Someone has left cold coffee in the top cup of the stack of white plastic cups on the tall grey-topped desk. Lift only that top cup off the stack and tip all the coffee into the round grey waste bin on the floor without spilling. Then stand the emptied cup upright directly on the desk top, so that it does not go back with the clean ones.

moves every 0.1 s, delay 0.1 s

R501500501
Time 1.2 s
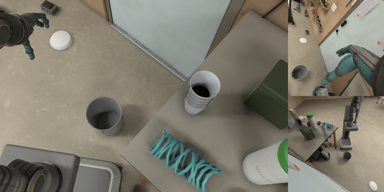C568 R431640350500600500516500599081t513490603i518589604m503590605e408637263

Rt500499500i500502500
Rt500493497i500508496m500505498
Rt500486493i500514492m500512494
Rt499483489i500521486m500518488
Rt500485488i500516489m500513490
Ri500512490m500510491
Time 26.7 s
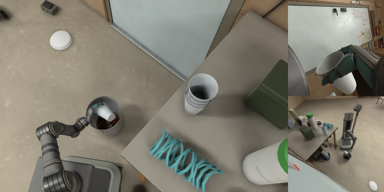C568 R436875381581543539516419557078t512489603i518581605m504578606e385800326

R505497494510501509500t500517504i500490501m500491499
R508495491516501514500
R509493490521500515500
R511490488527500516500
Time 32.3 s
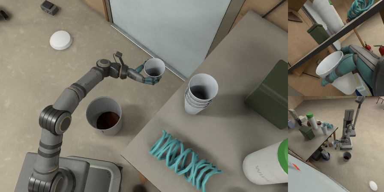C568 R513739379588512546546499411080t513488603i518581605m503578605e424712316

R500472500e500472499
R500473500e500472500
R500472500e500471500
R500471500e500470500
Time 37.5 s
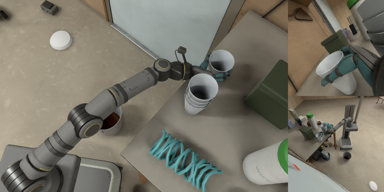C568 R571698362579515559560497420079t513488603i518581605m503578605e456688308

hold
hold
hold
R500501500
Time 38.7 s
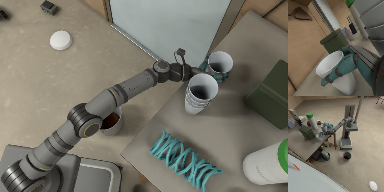C568 R571701362579515559560497420079t513488603i518581605m503578605e456689308

hold
hold
hold
hold
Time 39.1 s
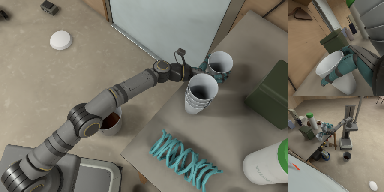C568 R571701362579515559560497420079t513488603i518581605m503578605e456688308

hold
Rt499513503i499489501m501492499
Rt500505502i500496501m500497500
R500500500t500499500i500501500m500501500
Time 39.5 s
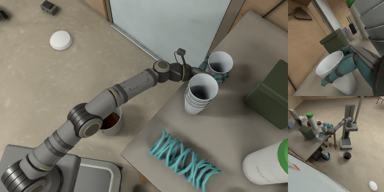C568 R571701362579515559560497420079t513488603i518581605m503578605e456688308

Rt500499499
Rt500499499i500502500m500502500
Rt500498499i500502500m500502500
Rt500496497i500505499m500505500
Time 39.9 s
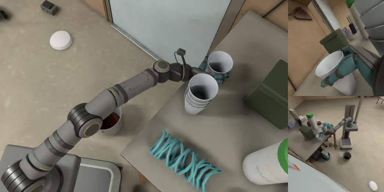C568 R571701362579515559560497420081t513485601i518584605m503581605e456689308

Rt500491494i500514494m500516496
Rt501488491i500517491m500520493
Rt500490492i500515491m500515493
Rt500495496m500510494
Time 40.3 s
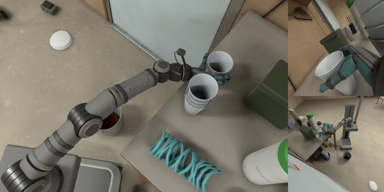C568 R571701362579515559560497420081t513476595i518598599m503597601e456689308

Rt500499500i500503498
Rt500503502
R499496500t500502502
R498492500t500502501
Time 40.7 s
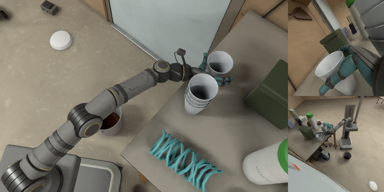C568 R571701362579515559560497420081t513474594i518603595m503603597e456689308

R495483501
R492475501
R484469505
R474465510
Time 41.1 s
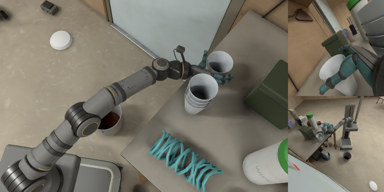C568 R569695362579515559560497420081t513475595i518603596m503603596e455685308

R461464519
R450465525
R446469529
R447473528
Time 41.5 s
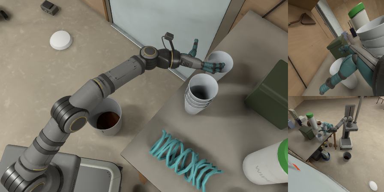C568 R557684369579515559560497420081t513475595i518603596m503604596e448675309

R457479523
R468485517
R481491510
hold
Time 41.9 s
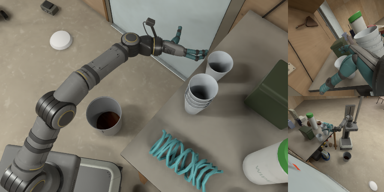C568 R544678376579515559560497420081t513475595i518603596m503604596e440668310

hold
hold
hold
hold
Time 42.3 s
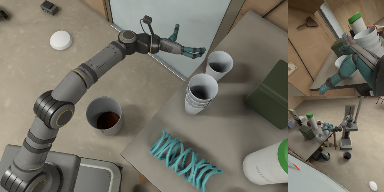C568 R542677377579515559560497420081t513475595i518603596m503604596e439667310

hold
hold
hold
hold
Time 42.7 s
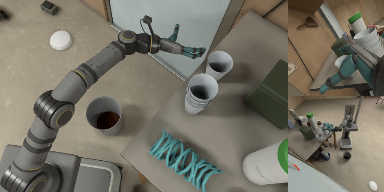C568 R542677377579515559560497420081t513475595i518603596m503604596e439667310

hold
hold
hold
hold
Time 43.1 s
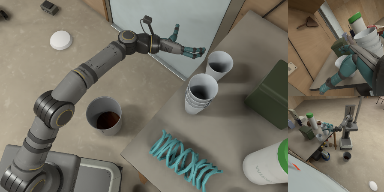C568 R542677377579515559560497420081t513475595i518603596m503604596e439667310

hold
hold
hold
hold
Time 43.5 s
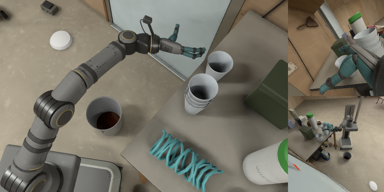C568 R542677377579515559560497420081t513475595i518603596m503604596e439667310

done
